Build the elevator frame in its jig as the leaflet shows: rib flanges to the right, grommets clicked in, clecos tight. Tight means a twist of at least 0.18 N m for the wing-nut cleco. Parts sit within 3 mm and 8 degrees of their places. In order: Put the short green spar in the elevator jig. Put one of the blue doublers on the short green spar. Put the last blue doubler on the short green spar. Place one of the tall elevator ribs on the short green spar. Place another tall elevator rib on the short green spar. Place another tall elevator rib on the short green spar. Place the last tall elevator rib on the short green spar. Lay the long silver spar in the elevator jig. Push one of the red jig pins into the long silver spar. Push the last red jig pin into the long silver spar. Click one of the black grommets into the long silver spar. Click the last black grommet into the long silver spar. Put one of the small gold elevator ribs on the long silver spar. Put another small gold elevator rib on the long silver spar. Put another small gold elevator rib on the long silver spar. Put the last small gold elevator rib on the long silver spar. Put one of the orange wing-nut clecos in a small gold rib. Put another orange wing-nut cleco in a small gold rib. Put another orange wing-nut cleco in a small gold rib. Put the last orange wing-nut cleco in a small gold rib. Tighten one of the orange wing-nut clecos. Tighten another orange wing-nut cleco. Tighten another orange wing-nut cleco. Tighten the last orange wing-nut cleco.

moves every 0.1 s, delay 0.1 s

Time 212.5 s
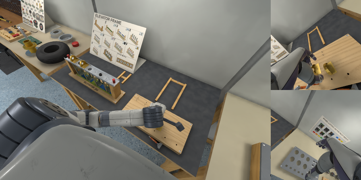C553 R646538235500600500556500583096t515488623i521606624m504606625r487607622l472604602e624549159 L532651315499600499457498410036t515489624i515418626m507457574r490460566l479461560e441628303

L505504495
hold
hold
L499509500
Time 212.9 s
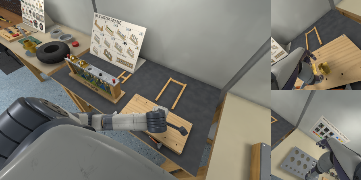C553 R646538235500600500556500583096t515488623i521606624m504606625r487607622l472604602e624549159 L534653313499600498457498410036t515489624i515418626m507457574r490460566l479461560e444630301

L500517499501500499500
L500520499
L500519500
L500516500
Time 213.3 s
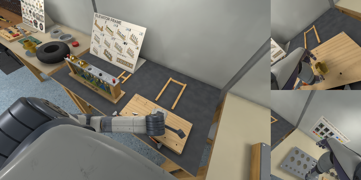C553 R646538235500600500556500583096t515488623i521606624m504606625r487607622l472604602e624549159 L534660313500600499457499410036t515489624i515418626m507457574r490460566l479461560e442630299

L500513500
L500507500
hold
hold
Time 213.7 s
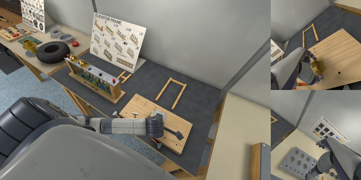C553 R646538235500600500556500583096t515488623i521606624m504606625r487607622l472604602e624549159 L534664313500600499457499410036t515489624i515418626m507457574r490460566l479461560e441630298

Lt500495500i500505500
hold
Lt500495500i500505500
Lt500496500i500505500
Lt500496500i500505500
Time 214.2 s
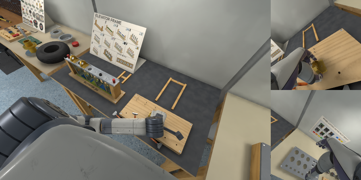C553 R646538235500600500556500583096t515488623i521606624m504606625r487607622l472604602e624549159 L534664313500600499457499410029t515484624i515422626m507457574r490460566l479461560e441630298

Lt500501500i500501500
Lt500496499i500504499r500500499l500500499
Lt501491499i501509499m500500497r500500497l501500497
Lt501488498i501511498
Lm500500497r500500497l501499497
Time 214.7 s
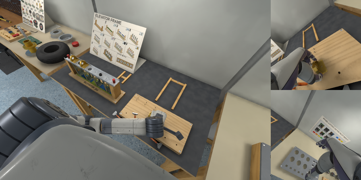C553 R646538235500600500556500583096t515488623i521606624m504606625r487607622l472604602e624549159 L534664313500600499457499410027t515483624i515425625m507457573r490460565l479461558e441630298

Lt500487498i501512498m500500497r500500497l501499497
Lm500500497r500500497
Lm500500497r500500497l500500498
L500499500m500500497r500500497l500500498
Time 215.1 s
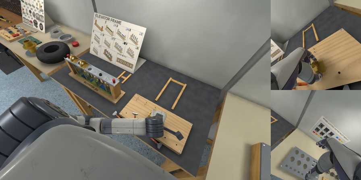C553 R646538235500600500556500583096t515488623i521606624m504606625r487607622l472604602e624549159 L534664313500600499457499410026t515482624i515425625m507456569r490460561l479460555e441630298

L498490502
L495480505m500500497r500499498l500499498
L490471513
L485464519
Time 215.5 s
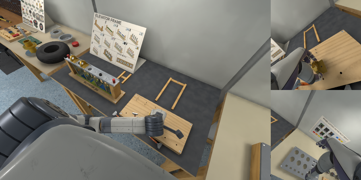C553 R646538235500600500556500583096t515488623i521606624m504606625r487607622l472604602e624549159 L533660314500600499457499410026t515482624i515425625m507456566r490460558l479460553e440630299

L479460524t501488498m500499498r499499499l500499499e488486522
L475460527e483482524
L471464530
L468468531500501500500r500499499
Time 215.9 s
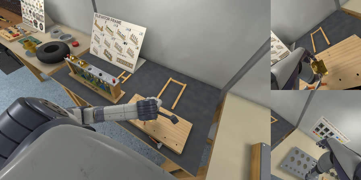C553 R646538235500600500556500583096t515488623i521606624m504606625r487607622l472604602e624549159 L524644323500600499457500410027t515482624i515425625m507456563r490459557l478458551e435624307

L465471532500502500500
L463473533500503500500
L462476533500503500500
L461478533500502500500
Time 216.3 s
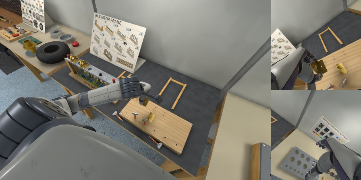C553 R646538235500600500556500583096t515488623i521606624m504606625r487607622l472604602e624549159 L510631337500600499454500411027t515482624i515425625m507455563r490458556l478458551e420613313

L460480533500502500500
L460481533499503500500
L459482534500503500500
L459483534500502500500
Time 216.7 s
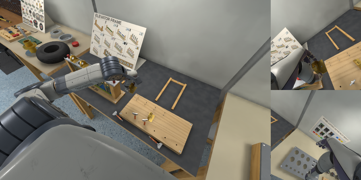C553 R646538235500600500556500583096t515488623i521606624m504606625r487607622l472604602e624549159 L493622351500600499451499413027t515482624i515425625m507455563r490458556l478458551e401595314

L458485534500502500500
L458488534500502500500e479482481
L457493534500502500500
L455497534500502500500
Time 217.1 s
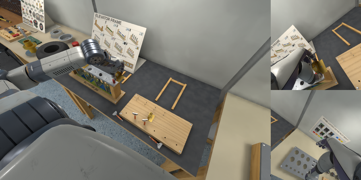C553 R646538235500600500556500583096t515488623i521606624m504606625r487607622l472604602e624549159 L475616365500600499448499415027t515482624i515425625m507455563r490458556l478458551e389579308

L454502533
L455507531501501500500
L454512530501501500500
L455516528
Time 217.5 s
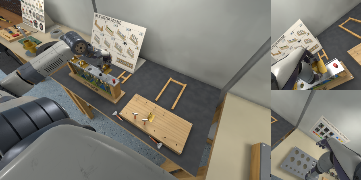C553 R646538235500600500556500583096t515488623i521606624m504606625r487607622l472604602e624549159 L456617379501600498446499416027t515482624i515425625m507455563r490458556l478458551e387585301

L459519526
L463520523
L470518518
L478514512e500498502
